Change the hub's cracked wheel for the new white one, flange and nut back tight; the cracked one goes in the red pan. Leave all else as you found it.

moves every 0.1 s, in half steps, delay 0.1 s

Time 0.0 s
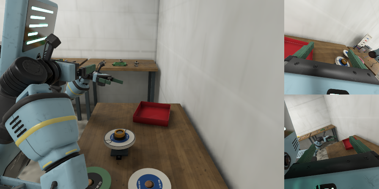C522 R445534400519507598598508481110e470587307 L465580493588507452455475414110e362631515

hold
R498494500 L500494500
R496482499e498482502 L498480500e504488499
R496466499500500498500e492468500 L498464502500500498500e505474497
R496452499e490456498 L498452500e505462497
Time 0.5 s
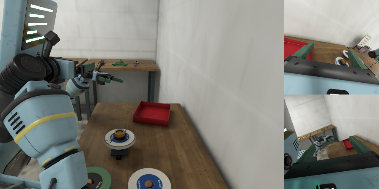C522 R444529400519506598598507481110e469583307 L464575493588506452455475414110e363628515

R496444499500500498500e488448497 L498444500500500498500e505454503
R496448499e488452497 L498446500e503454503
R498456500e487460495 L498456500e500458498
R498458502e483460494 L498456500e498458498
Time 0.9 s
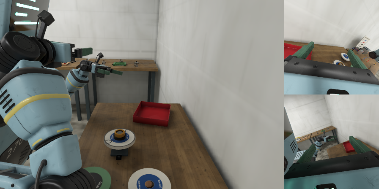C522 R443518400519506598598506481110e466573307 L464564493588505452455476414110e364618516

R498458500e479460491 L498456500e497458497
R498458500500500498500e478462491 L500458502500500500500e497458497
R500460500e476464490 L500460500e497458497
R502464500e474468490 L500464500e495458497
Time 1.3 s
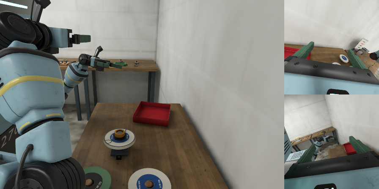C522 R442509400519505598598505481110e462564305 L463554493588505452454476414110e364609515

R506470499500500502500e470474487 L502470500e493460496
R510482500499500504500e465486484 L506484501500500502500e489466493
R512498501499500504500e474500488 L506500501499500504500e491478494
R510506500499500504500 L506510501
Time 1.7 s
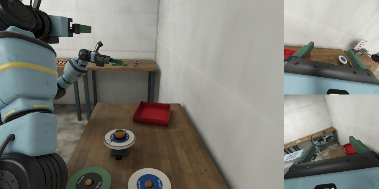C522 R444504400518506598598506481110e455561302 L464550493588505452455476414110e362602514

hold
hold
hold
E500501
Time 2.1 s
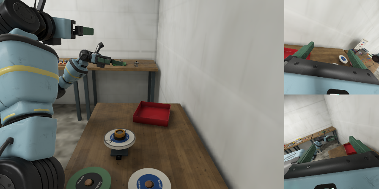C522 R445505400518507598598508481110e455562302 L465551493588506452455475414110e362602514

E504514
E512542
E522576
E529603
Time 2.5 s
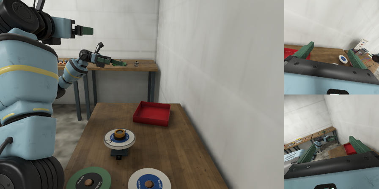C522 R445505400518507598598508481110e455561302 L465551493588506452455475414110e362602514

E532612
E529602
E521573
hold
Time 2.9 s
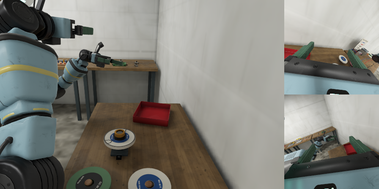C522 R445505400518507598598508481110e455561302 L465551493588506452455475414110e362602514

hold
hold
hold
hold
hold
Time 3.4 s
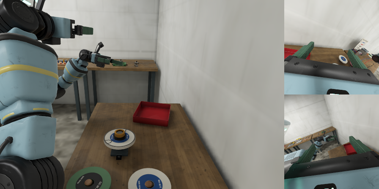C522 R445505400518507598598508481110e455561302 L465551493588506452455475414110e362602514

L499500497502500501500
L501504494509502499500
L502510486518506499496
L506520476532510496500
L506530466545514496496
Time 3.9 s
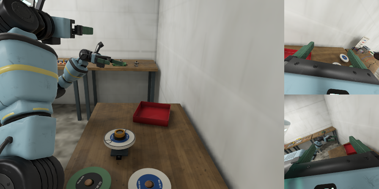C522 R445505400518507598598508481110e455561302 L465553491586510450452483414106e363600515

L508540456561518494500
L511548448573522492496
L512554442582526492500
L512556442586528492495
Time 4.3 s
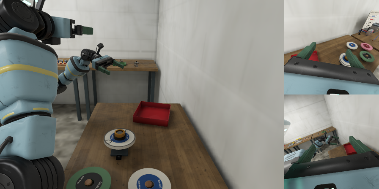C522 R445505400519507598598508481110e455561302 L467562481580531448441526424098e365591521

L511552448577528492500
L511544455566528494500
L508540460557528494496
L505534467547528496500e531442513
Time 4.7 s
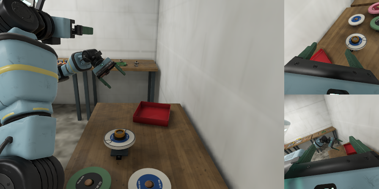C522 R445505400519507598598508481110e455561302 L470572469572554456431562463089e369571528

L504528471538528499500e548506495
L504526471532530501500e563550479
L505532467536534502495e574560471
L508540456549546502500e589546464
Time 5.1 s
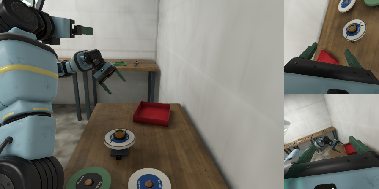C522 R445505400519507598598508481110e456561302 L471579463563566459427569499084e382577525

L509550445563558501496e605528458
L510554441568566503500
L512554442566568504495
L510550441556574507500
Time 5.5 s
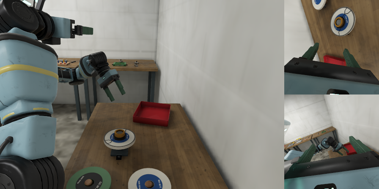C522 R445505400519507598598508481110e456561302 L473590451545584469439554558075e404582515

L506554440547580512496
L506552440541582516500
L508550440535584520496
L509546445533580521500e569464447
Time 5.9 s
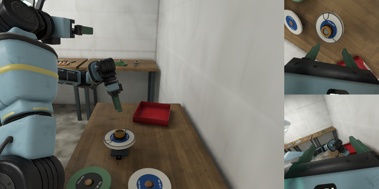C522 R445505400519507598598508481110e456561302 L475601438522596481484523596067e422581502

L507542453530572517500e561448454
L505534463525560513500e550450460
L502530470519548512497e538466462
L504518480512532507500e527472472
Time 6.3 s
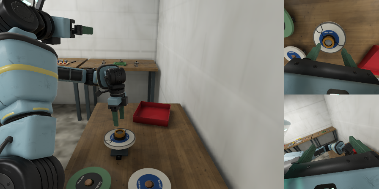C522 R445505400519507598598508481110e455561302 L476610428503600495531504595064e433572493

L504510486507520505500e516474483
Le508486492
L501500498500502500500
hold
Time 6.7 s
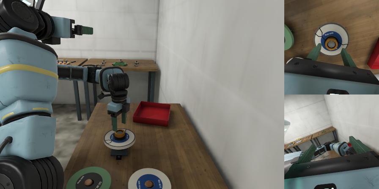C522 R445505400518507598598508481110e455561302 L477611426500600500543500590064e435568490

hold
hold
hold
hold
L500514500
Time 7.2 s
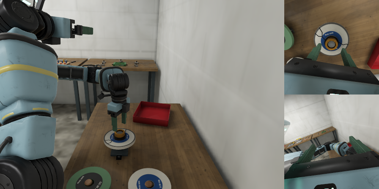C522 R445505400518507598598508481110e455561302 L477612426500600499543500590064e435568491

L501528498501500498500
L501538498
L501540498
L500534500
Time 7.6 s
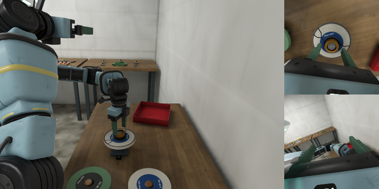C522 R445505400518507598598508481110e455561302 L477619426501600500543500590064e434572490

L500522500
L500510500
hold
hold
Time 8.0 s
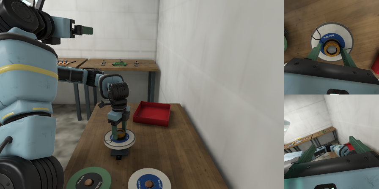C522 R445505400518507598598508481110e455561302 L477622426501600500543500590064e434573490

L500500500500500500471
hold
hold
hold
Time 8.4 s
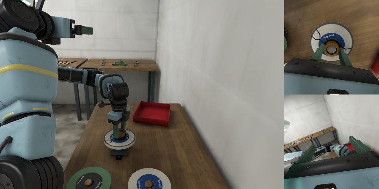C522 R445505400518507598598508481110e455561302 L477622426501600500543500590046e434573490

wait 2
L500500500498468499500
L500500500498434499500
L500500500498406499500
L500500500497388501500
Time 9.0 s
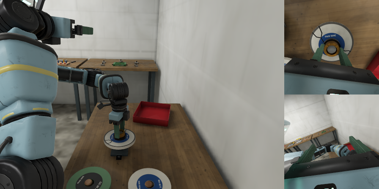C522 R445505400518507598598508481110e455561302 L477622426501600500513500599046e434574490

L499500497497382501500
L499500497498380499500
L499500497498380499500
L501500498498382499500
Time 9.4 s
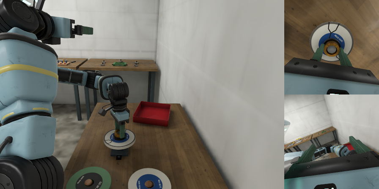C522 R445505400518507598598508481110e455561302 L477622426501600500433500574046e433578489

L501500498498382499500
L501500498498380499500
L502500496498380499500e495526491
L502500496498382499500
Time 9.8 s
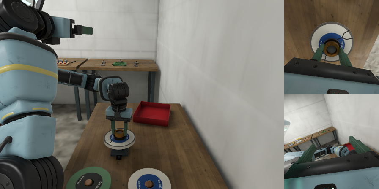C522 R444505400518507598598508481110e455561302 L477622426500600500400500495046e432582487

L502500496499382497500
L502500496499380497500
L503500497499380497500
L503500497499380497500e493530486
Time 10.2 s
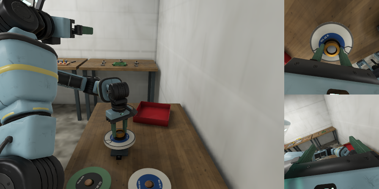C522 R444505400518507598598508481110e455561302 L477622426500600500440500420046e431587485

L503500497499382497500
L503500497499382497500
L503500497499380497500
L504498500501380498500
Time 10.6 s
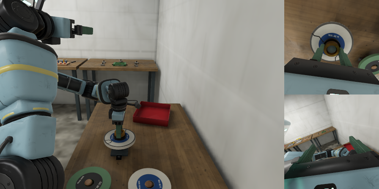C522 R444505400518507598598508481110e456561302 L476622426500600499523500403046e430593482

L504500500501380498500
L504500500501384498500e496512489
L504500500501398498500e503486508
L503500499500418500500e508468523
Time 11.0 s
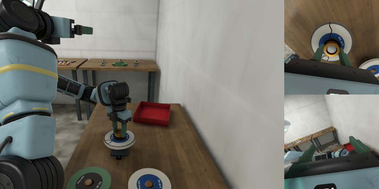C522 R444505400518507598598508481110e455561302 L477622426500600499589500454046e429595480

L502500501500452500500
hold
hold
hold
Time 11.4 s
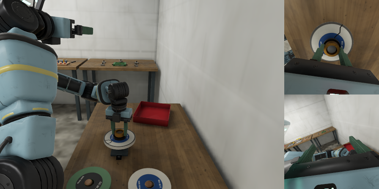C522 R445505400518507598598508481110e455561302 L477621426500600499598500482046e430592482

L502500501500500500510
hold
hold
hold
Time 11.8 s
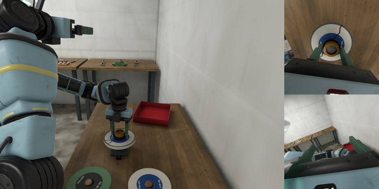C522 R445505400519507598598508481110e455561302 L477622426500600499598500482056e430592482

L500500500501506498500e503488508
L498500499501532498500e509460524
L498500499500564500500e515432537
L497500501500592500500e514434532
